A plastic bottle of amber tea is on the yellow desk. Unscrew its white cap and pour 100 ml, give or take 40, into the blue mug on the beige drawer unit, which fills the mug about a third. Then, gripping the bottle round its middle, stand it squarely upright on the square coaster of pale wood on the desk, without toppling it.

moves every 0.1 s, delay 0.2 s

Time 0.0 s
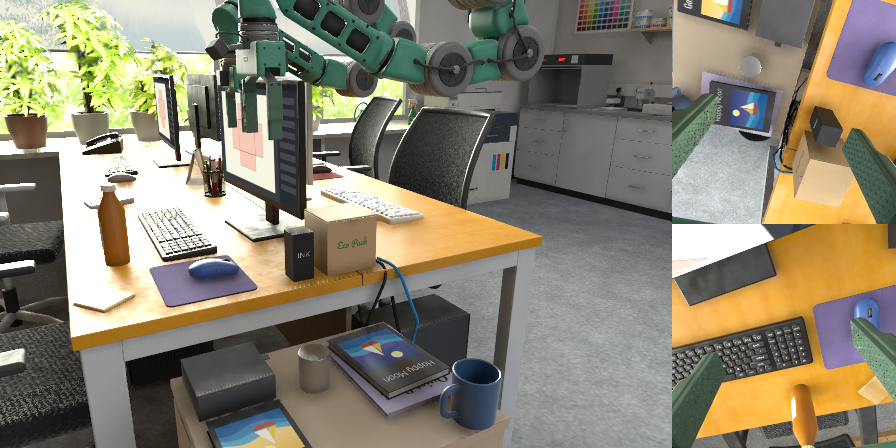C517 R439531566500600500547500411104e512501615 L466522469500600500454500589104e547495502

hold
B500503501
B500511503
B500523507
B499535510
B499545514
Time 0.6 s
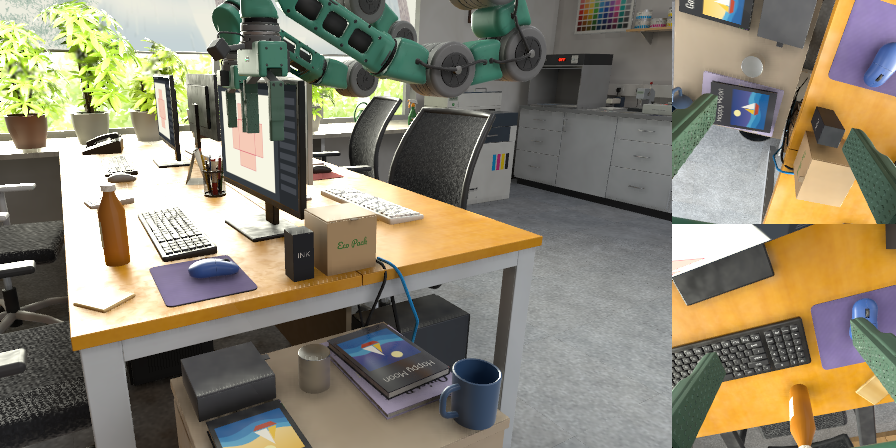C517 R439531565500600500547500412104e513501613 L467523468500600500453500588104e548495501

B499553516
B499560518
B499565519
B498568520
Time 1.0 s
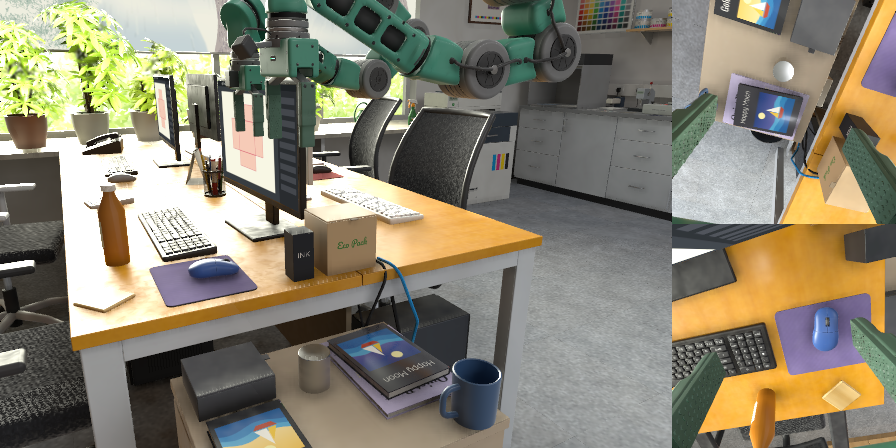C517 R449531542500600500551500414104e519501597 L482523446500600500450500586104e559495486

B498569521
B498567520
B499564519
B499558517
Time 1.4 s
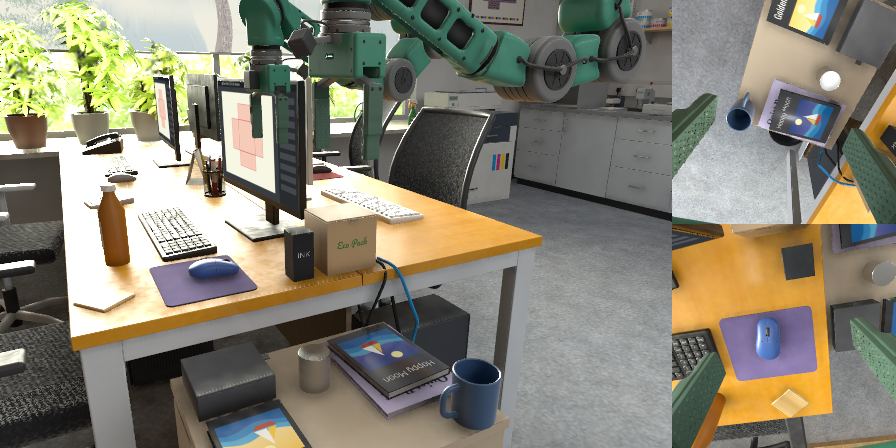C517 R465531511500600500556500417104e531501571 L503523418500600500444500583104e577495463

B499551516
B499542513
B499532510
B500520506
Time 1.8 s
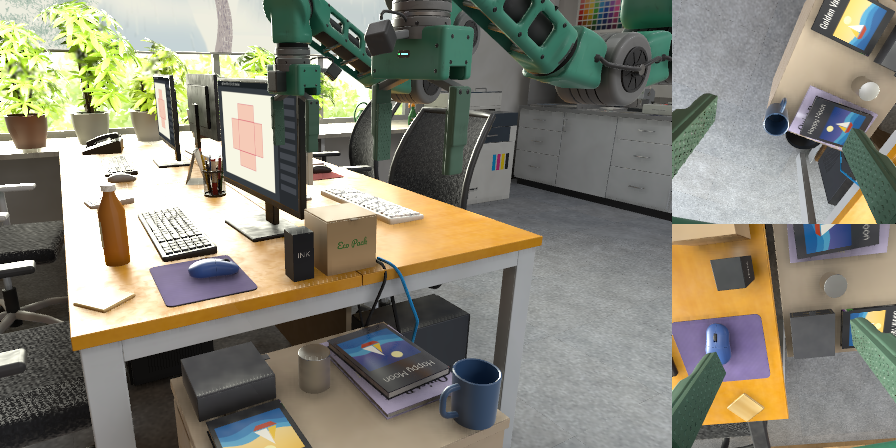C517 R478531489500600500559500419104e543501549 L520522397500600500441500581104e595495443

B500509503
hold
hold
hold
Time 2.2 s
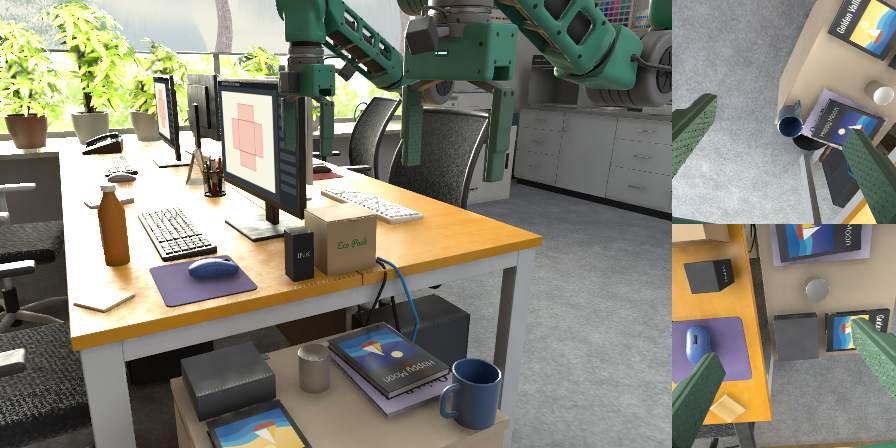C517 R485531479500600500561500421104e548501541 L528522388500600500439500579104e602495436

hold
hold
R500502500 L500502500
R500507500e500507500 L500507500e500507500
R500515500e500515500 L500515500e500515500
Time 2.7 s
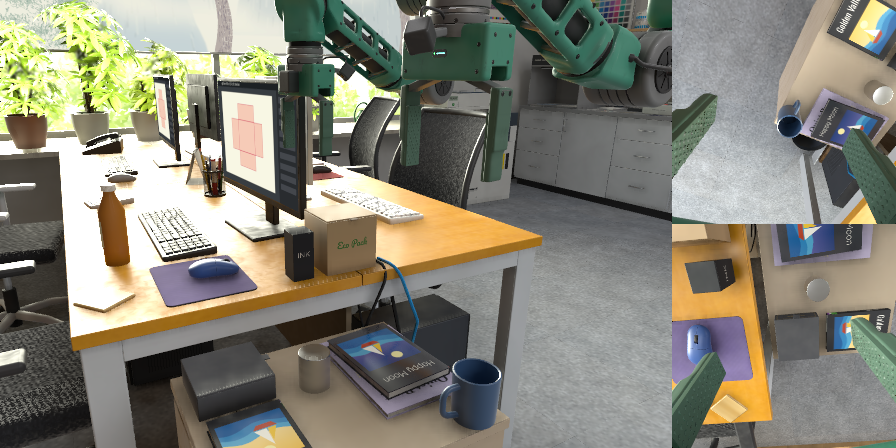C517 R484531480500600500561500421104e548501541 L528522389500600500439500579104e602495436

R500523500e500522500 L500523500e500523500
R500527500e500526500 L500527500e500527500
R500528500e500527500 L500528500e500527500
R500526500e500526500 L500526500e500526500
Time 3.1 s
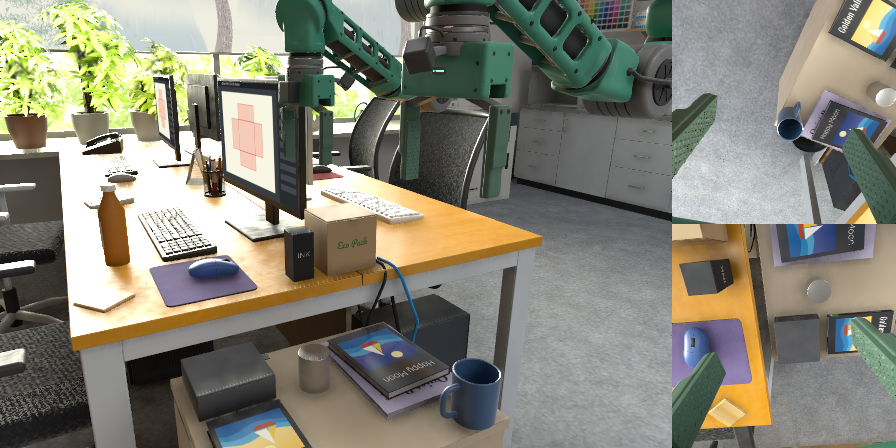C517 R484536480500600500561500421104e548507541 L528528389500600500439500579104e602501436

R500524500e500524500 L500524500e500524500
R500523500e500523500 L500522500e500523500
R500519500e500520500 L500519500e500519500
R500513500e499515499 L500513500e499514499
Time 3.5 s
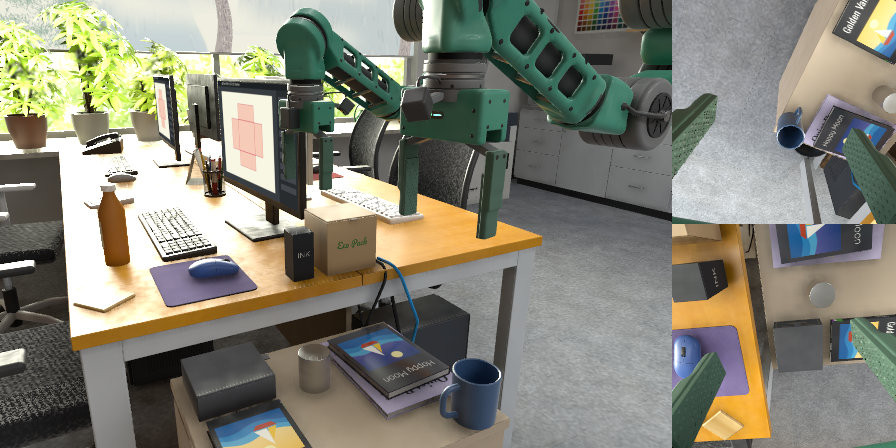C517 R484547480500600500561500421104e548517541 L528539389500600500439500579104e602511436

Le500505500
Re499501499 Le499501499
hold
hold
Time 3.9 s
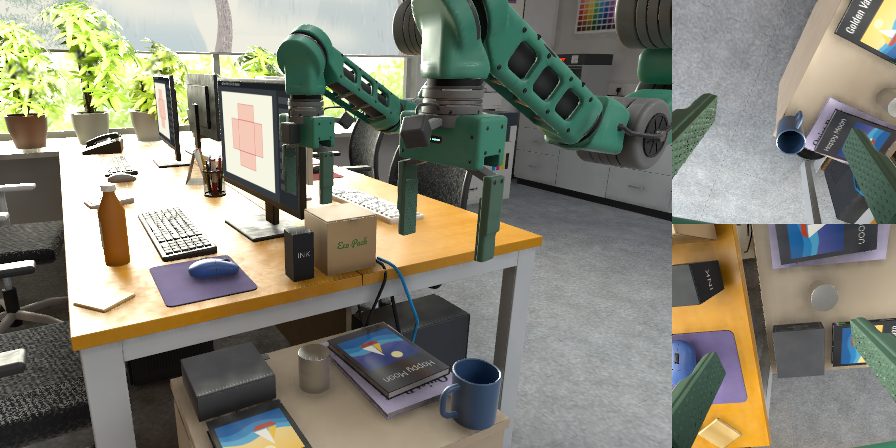C517 R484553480500600500561500421104e548523541 L528544389500600500439500579104e602517436

hold
R496501503501499501500 L498502501500506500500
R491503505503497501500 L494504502500513500460
R484505509505494502500e495501495 L489507505500523500460
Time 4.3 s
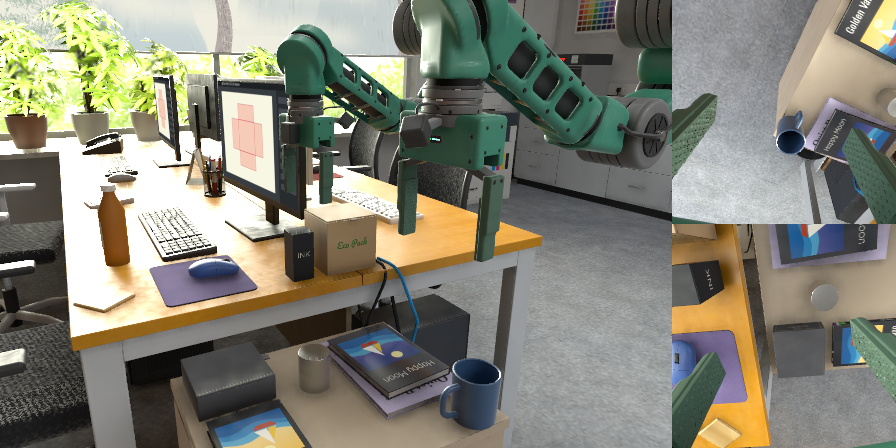C517 R484552480500600500561500421104e548523541 L528544389500600500439500579104e602517436

R478507512506492503500e493504493 L485509506500531500460
R471509517508489504500e492504493 L484512507500538500500
R466510520510487505500 L482512508500541500500
R464511521511486505500 L482512509500541500460
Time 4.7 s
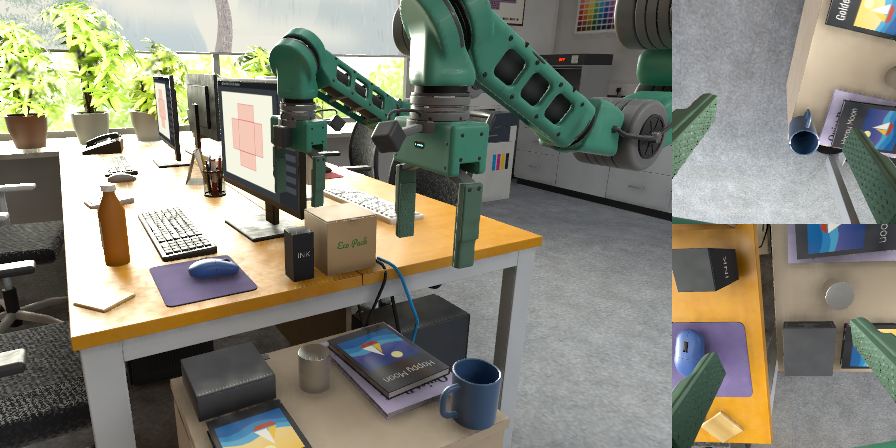C517 R480554482498600505565505424104e546523539 L525546390500600500458500591104e600517435

R463511520511486505500 L481511509500541501460
R463511520511485504500 L481511509500541501500
R464511519511485504500 L481511509500542500500
R464510519511485504500 L481510510500542500500
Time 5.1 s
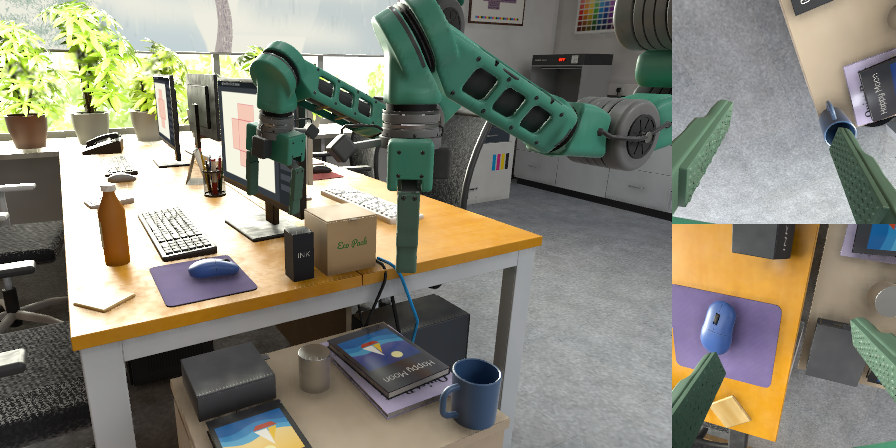C517 R465559491489598519578520441104e542524536 L517551394500600500520500598075e597517435

R464510518511485504500 L481508510500542500500
R465510518511485504500 L481509511500541500500
R465510517511485504500 L480509511500541500500
R466509516511485504500 L480507511500542501500
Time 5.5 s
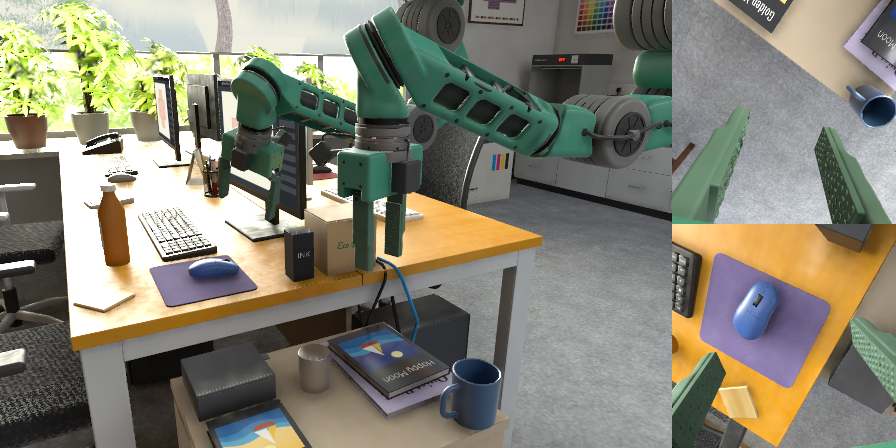C517 R450563499480593530587531462104e538526533 L510555398500600500571500571053e593516435

R466509515511485503500e493502497 L481506510500542501500
R467509515511485502500 L481506511500541500500
R468508515511486502500 L481505512500541500500
R468508514511486502500 L480504513500542500500
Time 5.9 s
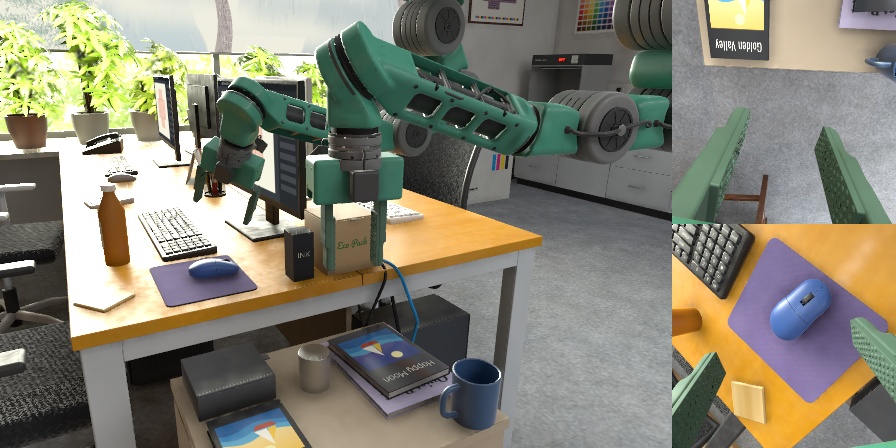C517 R437567506469587539591539486104e535528532 L502558402500600500598500520053e588514435

R469508513511485503500 L480503513500542500500
R470508512512485502500 L480502513500541500500
R471508512512486502500 L481501513500542501500
R471506512512486502500 L481501513501542501500
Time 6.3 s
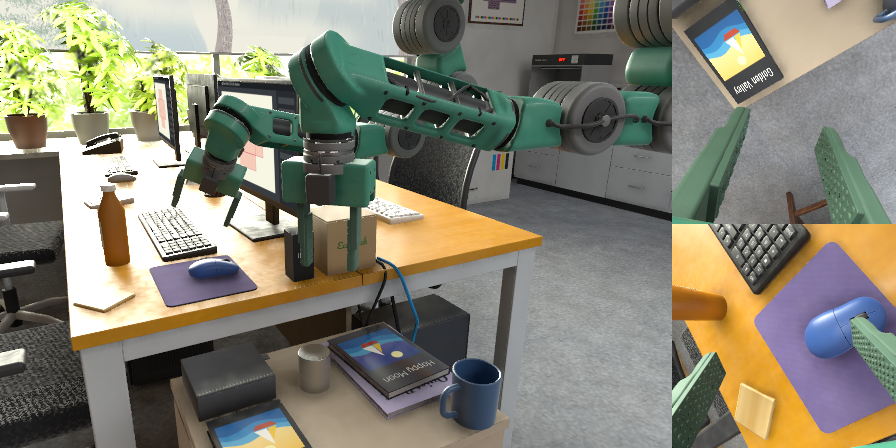C517 R424570512459580545591541511104e531529531 L494560407500600500593499463053e583511436

R472507512512486502500 L481499513500541500500
R473507511513486501500 L481499514500541500500
R473506510513487502500e497502499 L481497515500542500500e485495503
R474505509513487502500e498500500 L482496514500542500500e485500502
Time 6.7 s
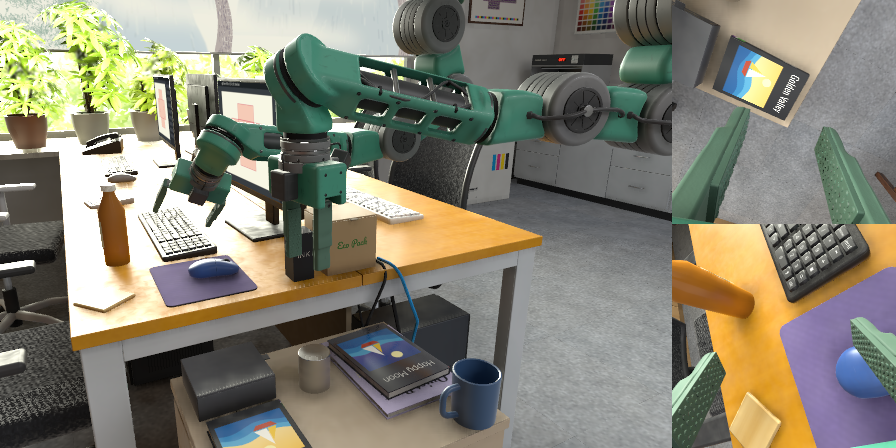C517 R412573517449571548585538535104e529531530 L486561412500600500558500418053e577508436

R476506509513487502500e495501500 L482495514500542500500e485497503
R477504508513487502500e495504500 L483494514500541500500
R477505508514487502500e499503501 L483493515500541500500e486495503
R478504507514488502500 L484492515500542500500
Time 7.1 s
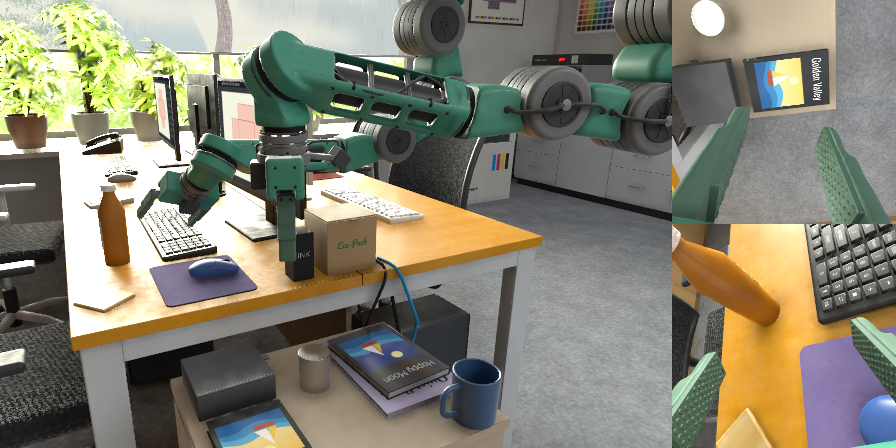C517 R402575521438561550576531556104e526531530 L479559418500600500503500400053e571506437

R480505507514488502500 L484492515501542500500
R481502506514488503500 L484490515501542501500
R481502506514488503500 L484490515500542501500
R483503506514489503500 L485489515500542500500
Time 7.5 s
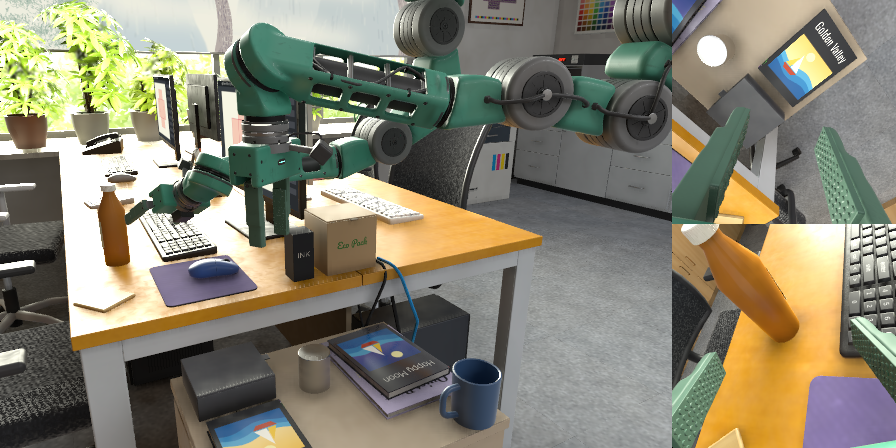C517 R393577524429550549565520574104e524533530 L473556424500600500448500414053e565502439

R484502505514489504500 L486488515500541500500
R485501504512490504500 L487487513500540500500
R487503504510492503500 L489489512500537500500
R489503504 L491491510500529500500
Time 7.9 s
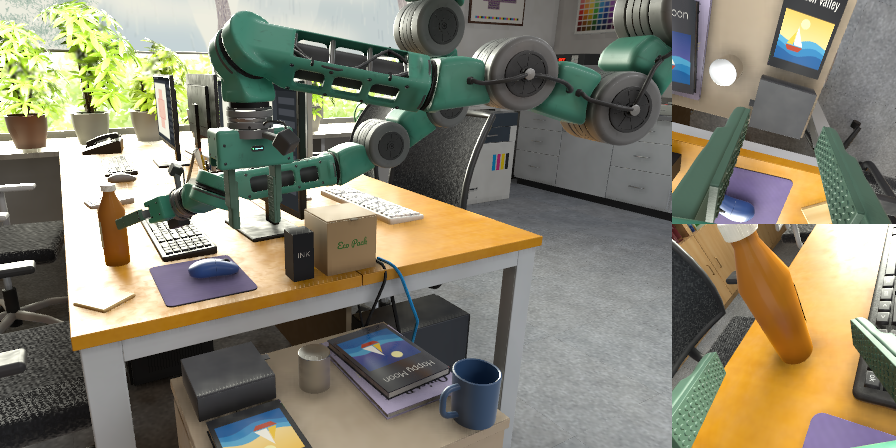C517 R386578526419537546552507585104e523535531 L466552430500600500410500457053e560496441

R490502504 L493493507500520500500
R494501503 L497496503500510500500
R498501501
hold
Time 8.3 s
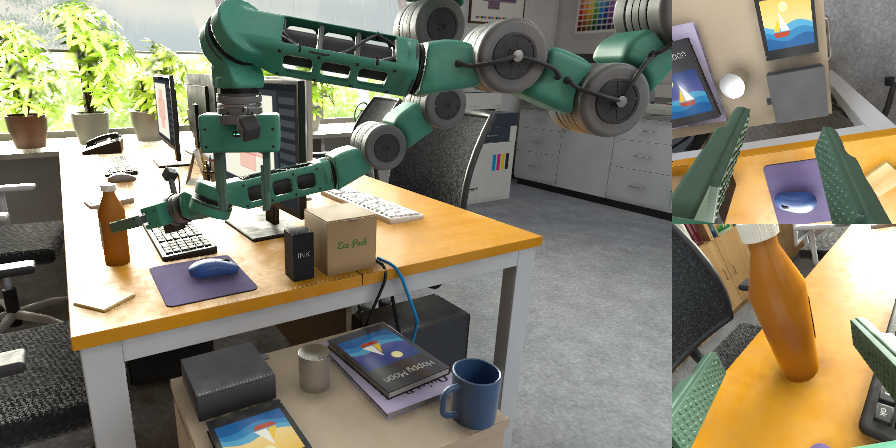C517 R381579528415531543545500589104e521535531 L463548435500600500400500497053e557490442

hold
hold
R495502503
R489504507
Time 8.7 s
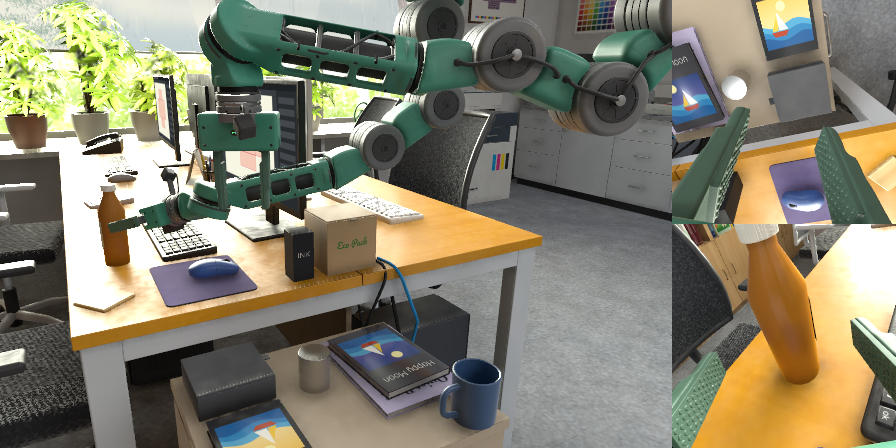C517 R381579528415531543545500589104e521535531 L463548435500600500400500500053e557490442

R478508512
R470510516
R465512517
R466512517500500500480
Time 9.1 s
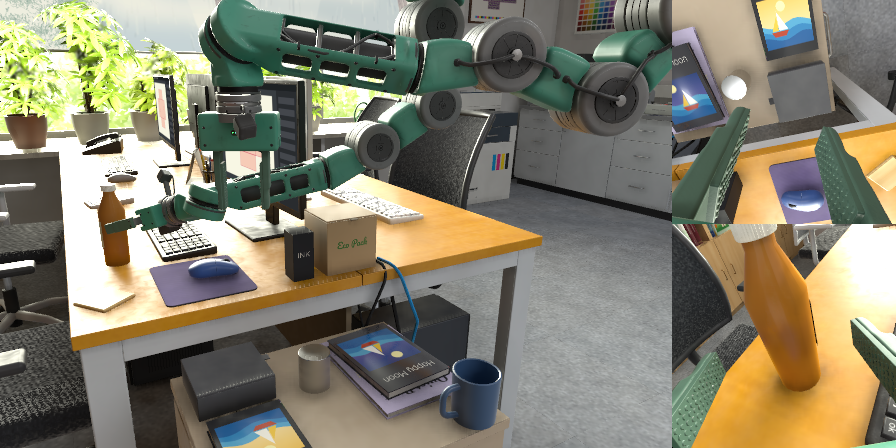C517 R376581531415531543545500589104e517535531 L463548435500600500400500500053e557490442

R472510514
R478509511
R485506508
R490504505
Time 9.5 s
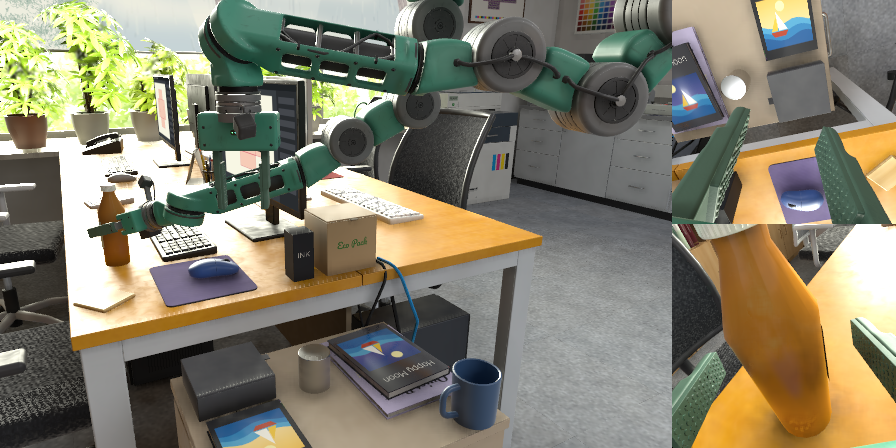C517 R363585538415531543546500589104e503532530 L463548435500600500400500500053e557490442

R495502502
hold
hold
R500500500500500500467
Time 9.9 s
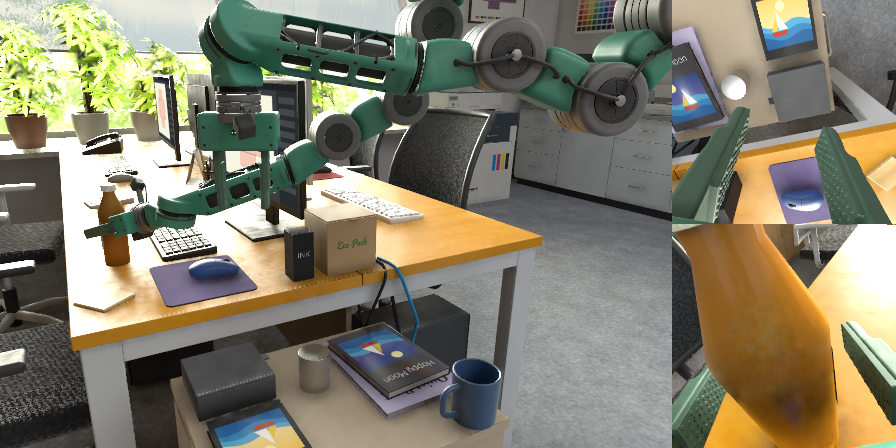C517 R359587540415531543546500589085e497530530 L463548435500600500400500500053e557490442

R500500500
hold
hold
hold
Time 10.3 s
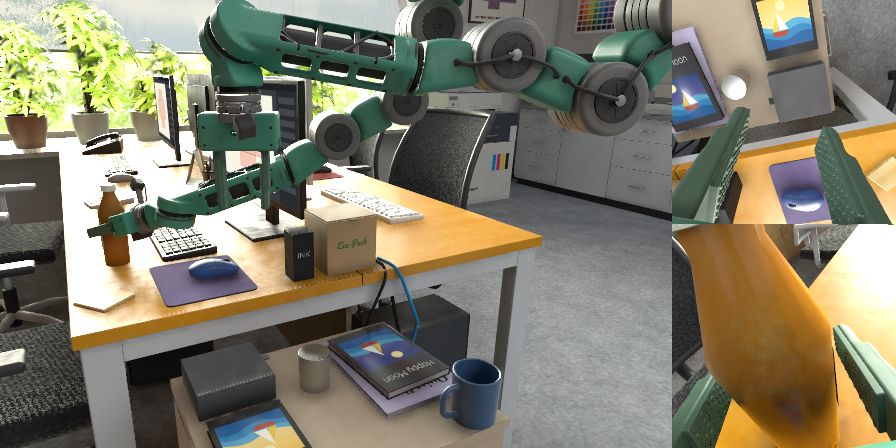C517 R358587540415531543546500589076e497530530 L463548435500600500400500500053e557490442

hold
hold
hold
R500500500500500500490
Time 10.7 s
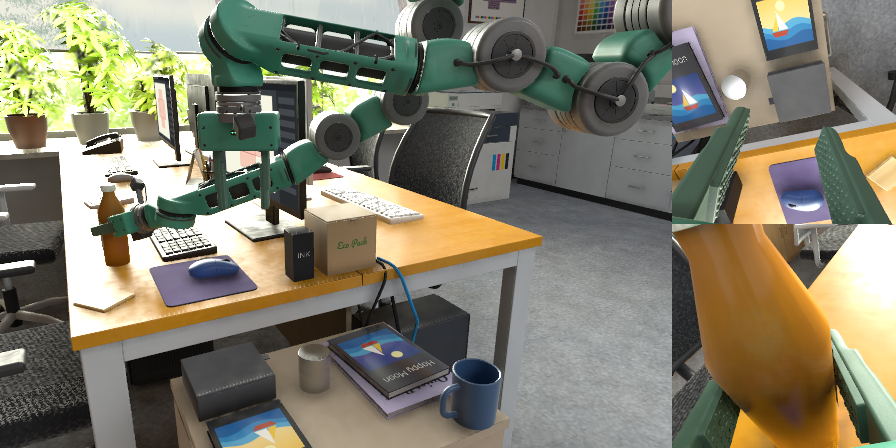C517 R358587540415531543546500589058e497530530 L463548435500600500400500500053e557490442

hold
hold
hold
hold
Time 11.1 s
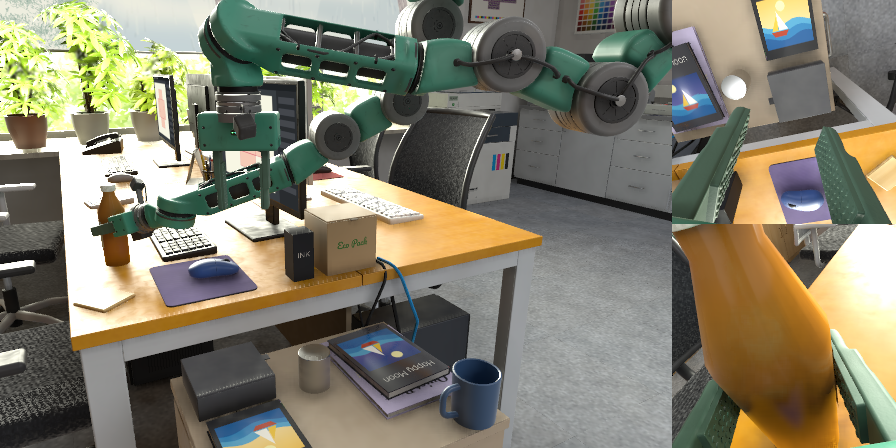C517 R358587540415531543546500589058e497530530 L463548435500600500400500500053e557490442

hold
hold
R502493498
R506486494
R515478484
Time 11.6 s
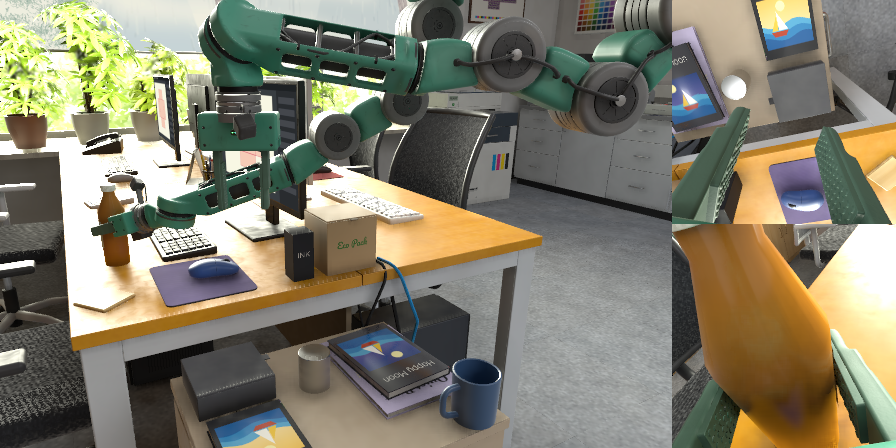C517 R358587540415531543546500589058e497530530 L463548435500600500400500500053e557490442

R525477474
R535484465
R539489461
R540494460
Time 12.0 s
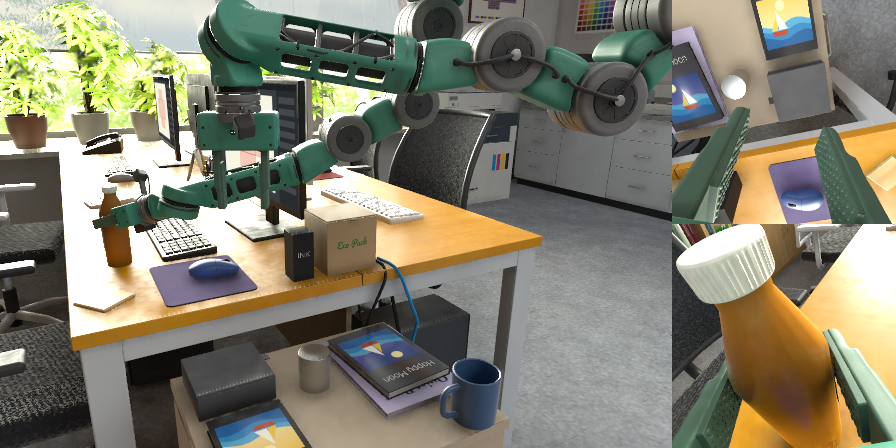C517 R364580535415531543545500589060e505531529 L462548435500600500400500500053e557490442

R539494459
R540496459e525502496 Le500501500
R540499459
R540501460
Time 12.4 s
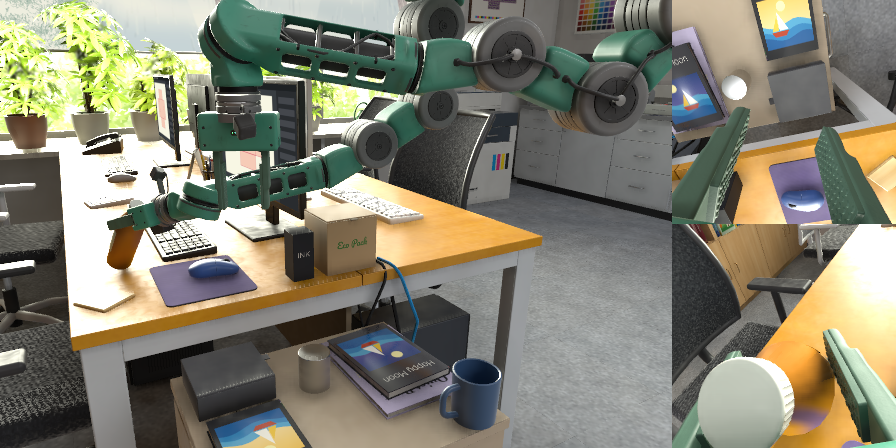C517 R378577521415531543545500589060e518534528 L463548435500600500400500500053e557490442

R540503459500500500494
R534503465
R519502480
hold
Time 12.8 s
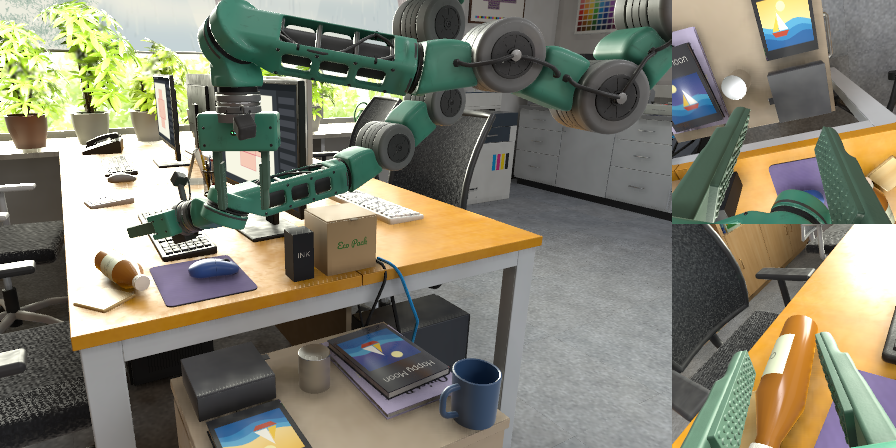C517 R396576502415531543545500589048e526535526 L463548435500600500400500500053e557491442

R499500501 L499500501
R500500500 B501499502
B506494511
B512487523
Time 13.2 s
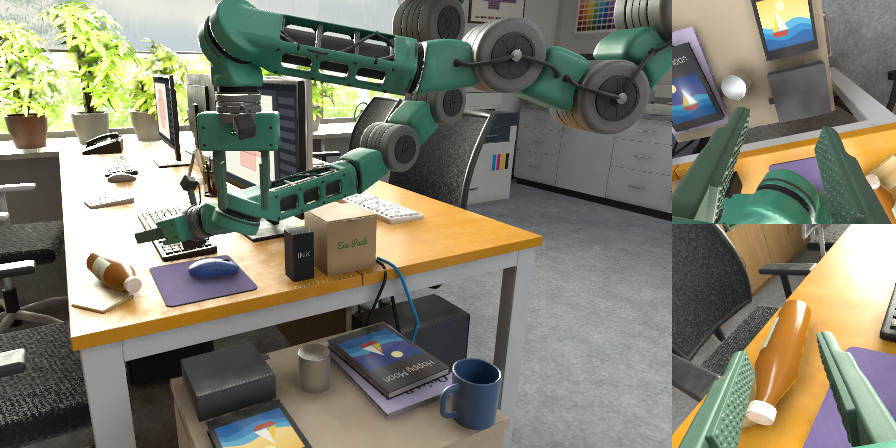C517 R400577497415531543545500589050e528535525 L463548435500600500400500500053e557491442

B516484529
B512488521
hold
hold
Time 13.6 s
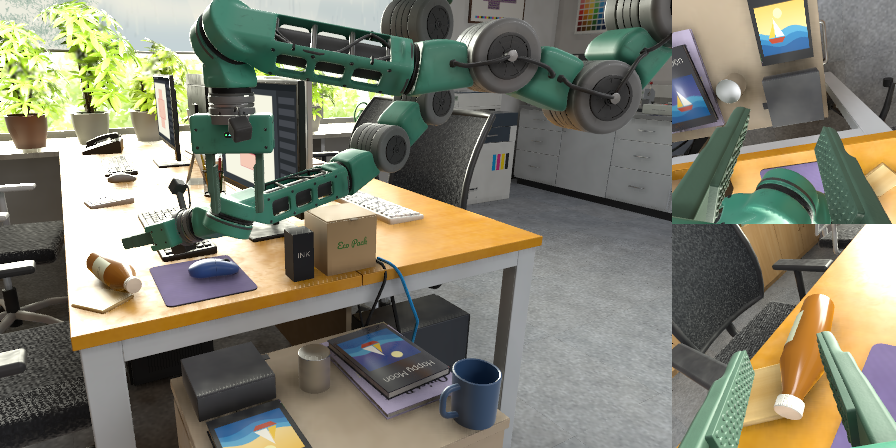C517 R395577488413531538540500591050e520535523 L460548429500600500400500495053e554491442

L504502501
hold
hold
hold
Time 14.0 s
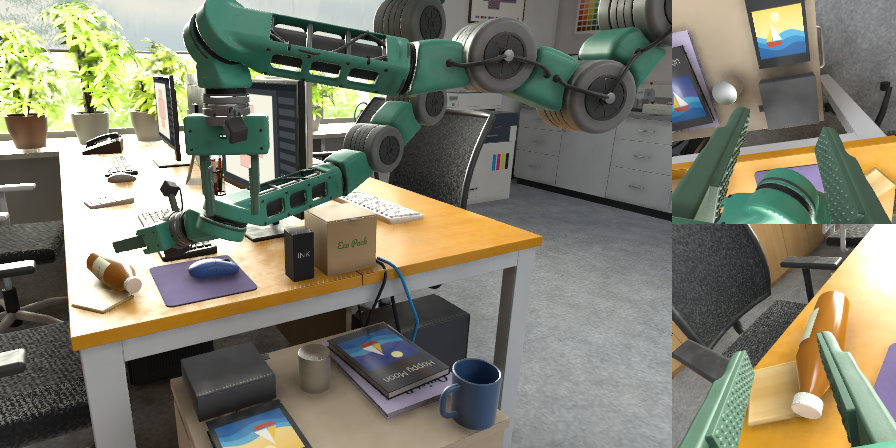C517 R394577485413531537539500592050e518536522 L460548428500600500400500493053e553491442

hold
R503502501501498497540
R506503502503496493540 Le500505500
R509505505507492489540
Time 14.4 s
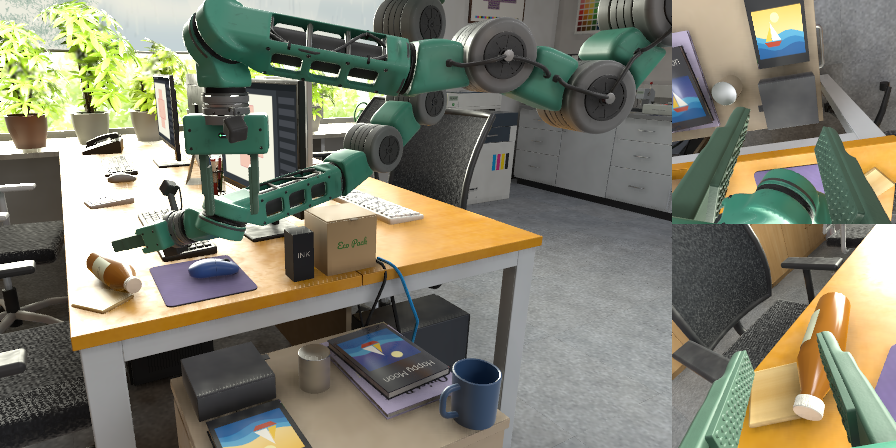C517 R393577485412531537539500592050e518535522 L460548428500600500400500493053e553491442

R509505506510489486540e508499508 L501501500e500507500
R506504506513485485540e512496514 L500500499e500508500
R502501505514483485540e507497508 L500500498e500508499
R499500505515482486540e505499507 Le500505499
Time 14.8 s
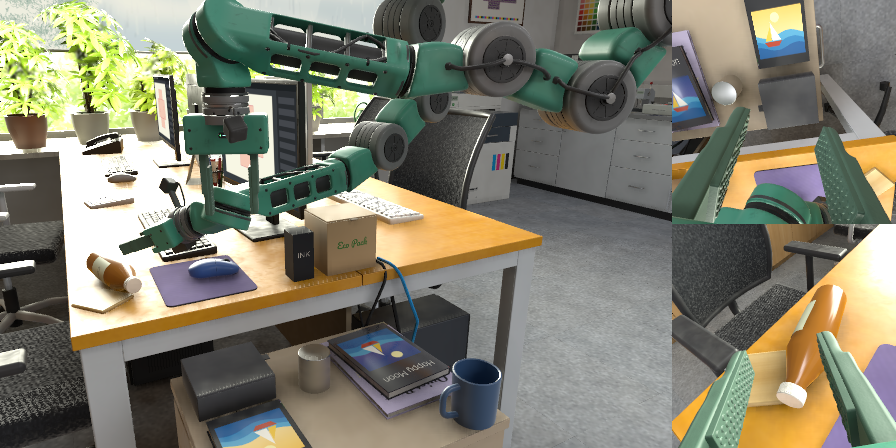C517 R396579487414540532529488595050e522535526 L460548428500600500400500493053e553492441

R496499504515481488540 L501501499
R495498503514480489540 L501500499e500506500
R494499504514480489540e502494504 L501500499e500507499
R493498503515480490533e501498502 L501501498e500507499
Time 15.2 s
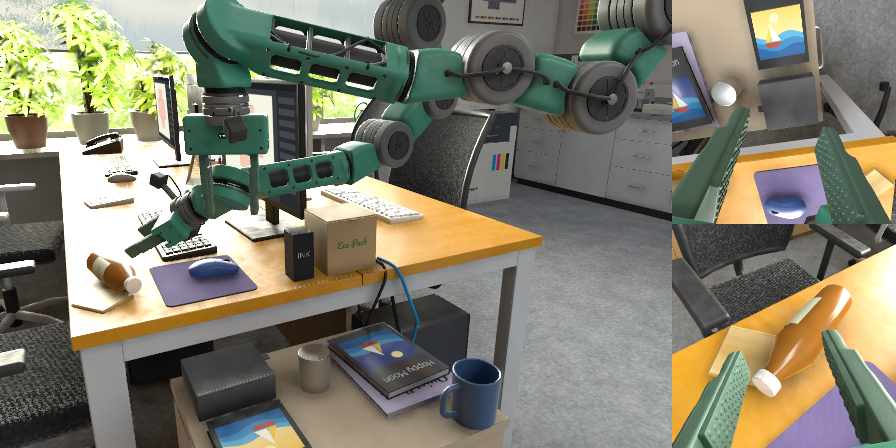C517 R396579488417551520502466594062e525534530 L460548427500600500400500493053e553495441

R493499502515479490500e499500502 Le500506499
R493498502514478491500 L501500498
R493499503514479490500
R493499503514479490500 L501500498
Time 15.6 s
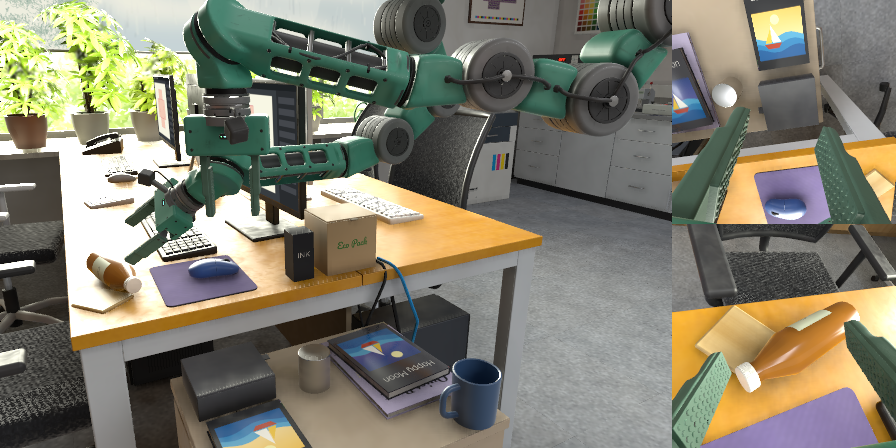C517 R393578489421560508470450581098e525532532 L460548427500600500400500493053e553497441

R493499502514479491500
R494500502514478491500 L501500498
R494500502515478490500
R494500503515479490500 L500500500
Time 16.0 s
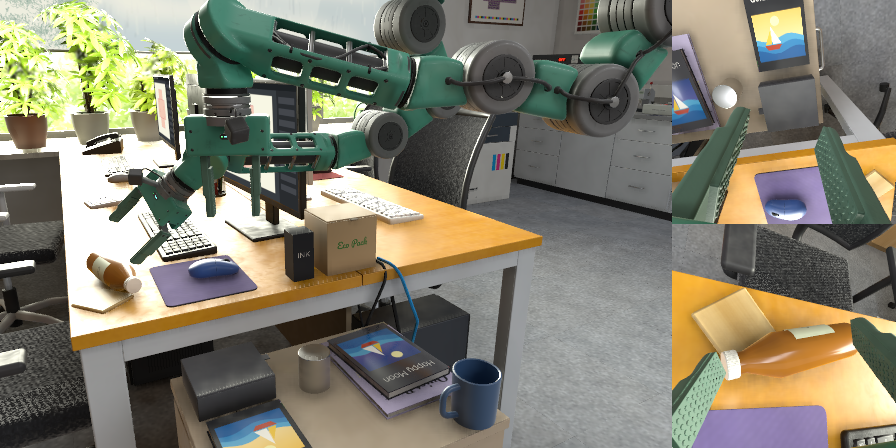C517 R391578491428570498443443558104e522529532 L460548426500600500400500493053e553498441

R494501503515479490500 L499500501
R495501504515479490500 L499500502
R496501503515480490500 L499500503
R496501503515480490500
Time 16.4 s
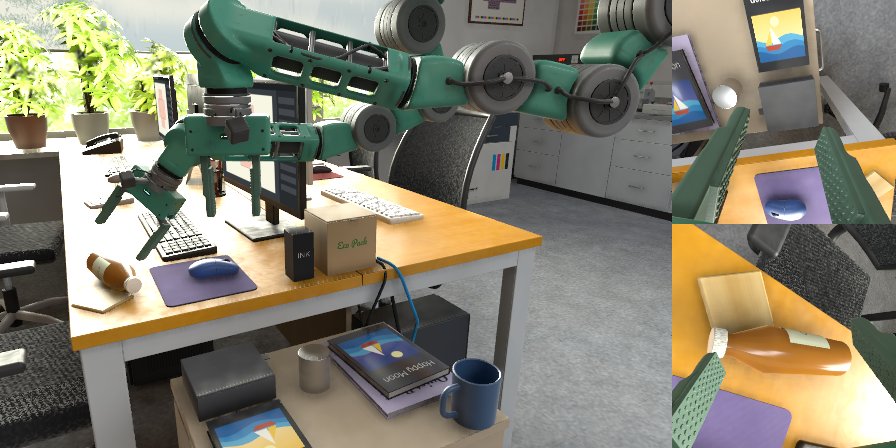C517 R388578492440580494422443526104e514525530 L460548426500600500400500493053e553498441

R496502504515480490500 L499500501
R496502505515480490500 L499500501
R497503505516480490500e476480491 L499500502e499500500
R497502505516481490500e477485490
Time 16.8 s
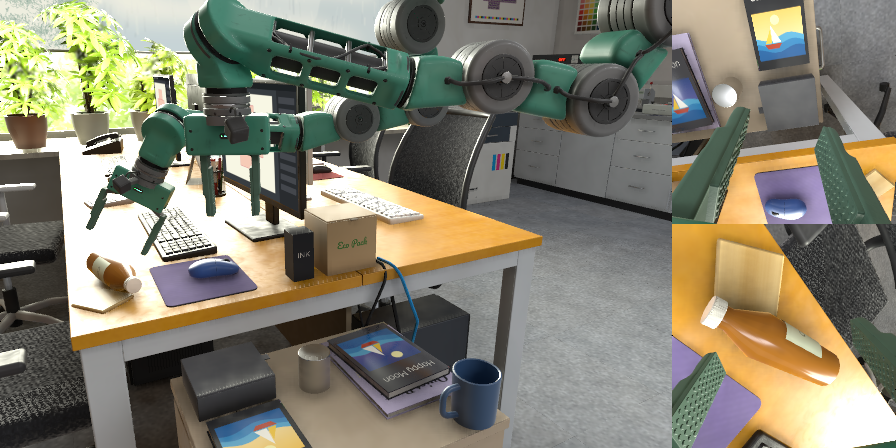C517 R387578493453588496412453492104e505519527 L460548427500600500400500493053e553498441

R497502505517481490500e477492489 L500500501e500501500
R498504505517481490500 L500501501e500499500
R498502505517482491500
R497501506517483492500
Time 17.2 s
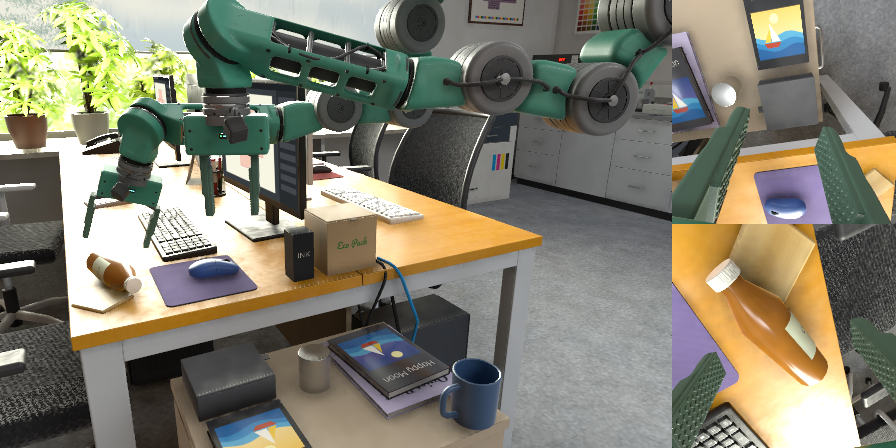C517 R385580495466594506413471459104e496514524 L460548427500600500400500493053e552498441

R498504506516484492500 L500501501
R497506505511489494500
R496508504506494497500
R497506504503498499500
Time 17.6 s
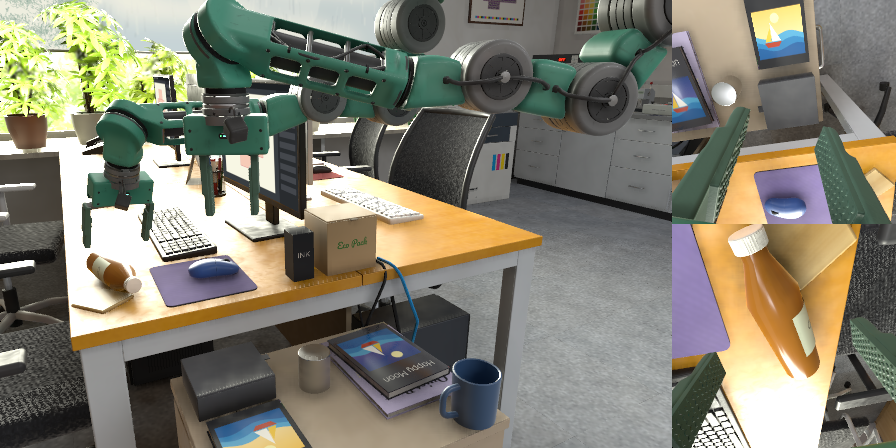C517 R384581498475595521424494435104e488508519 L460548427500600500400500493053e552498441

hold
hold
hold
R497507502500500500480e498506500 Le500499500
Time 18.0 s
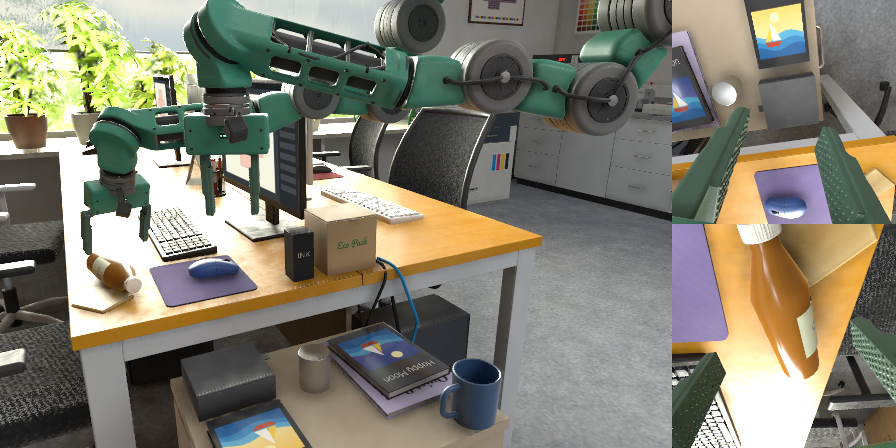C517 R384583499477594525428500431104e485507518 L460548428500600500400500493053e552498441

R494517504
R490531508
R488539510
R489541511
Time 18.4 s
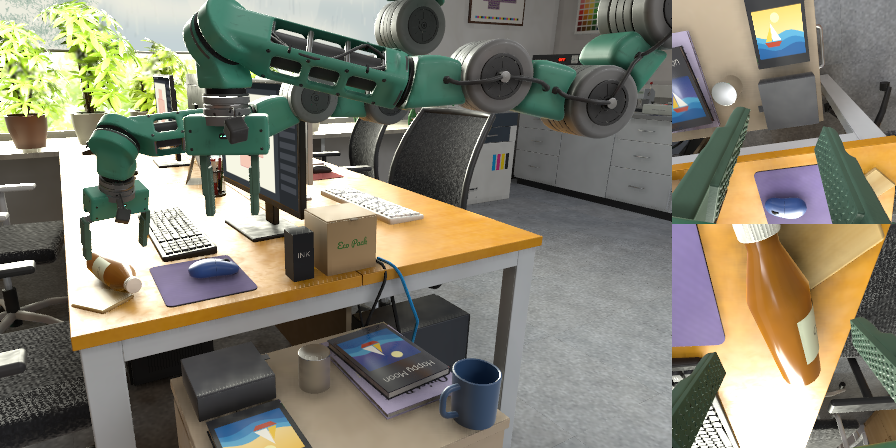C517 R382587500477594525428501431104e484509518 L460548428500600500400500493053e552497441

R491534509 L500500500
R493525507
R495517504
R497508502
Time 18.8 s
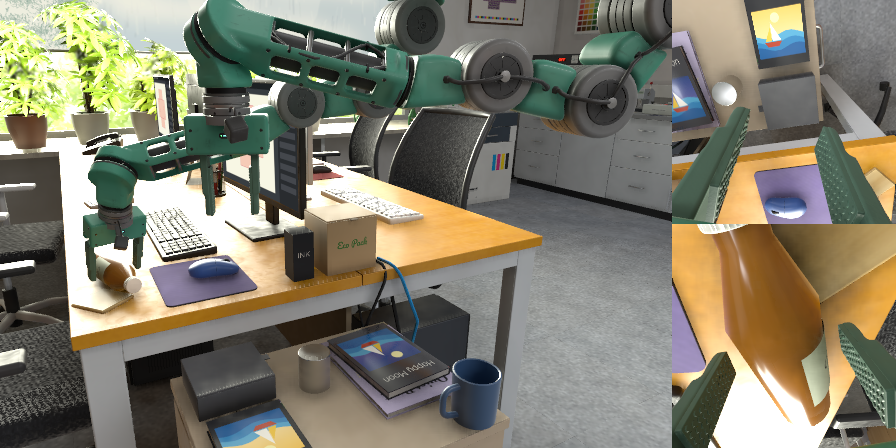C517 R378602504477594525428501431084e477511518 L460548428500600500400500493053e552497441

hold
hold
R501501500500500500467
hold
hold
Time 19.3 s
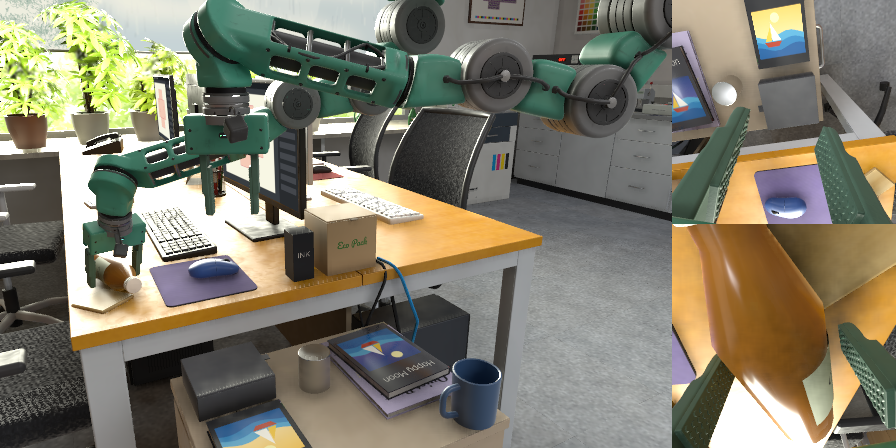C517 R377605505477594525428500431084e475512518 L460548428500600500400500493053e552497441

hold
hold
hold
hold
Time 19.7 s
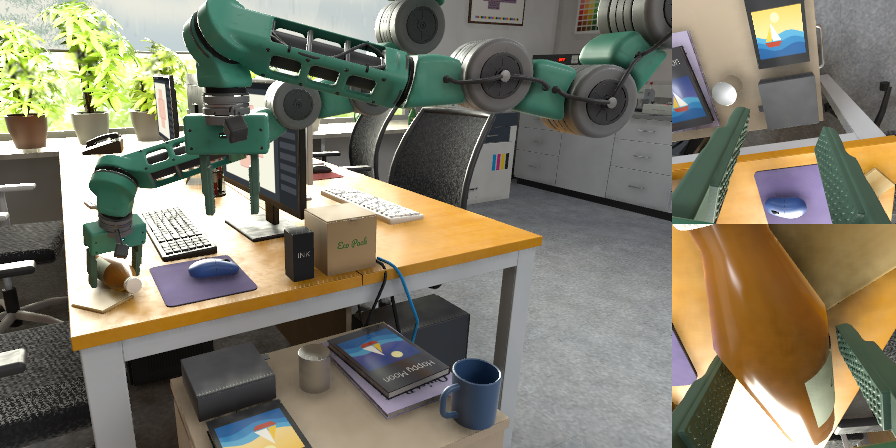C517 R377605505477594525428500431076e475512518 L460548428500600500400500493053e552497441

hold
hold
hold
R500500500500500500490
